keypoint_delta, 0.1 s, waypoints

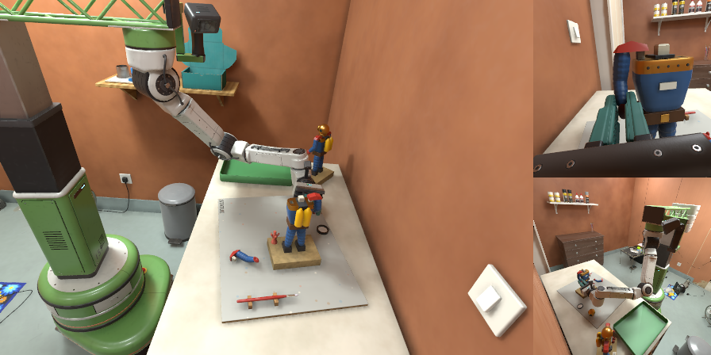R 178 528 674, 6 -7 -100, -99 -12 -6, 14. Base. Camera 699, 3 53 85, 100 -6 0

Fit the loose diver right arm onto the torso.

R501502499483499499511502501 B499500500
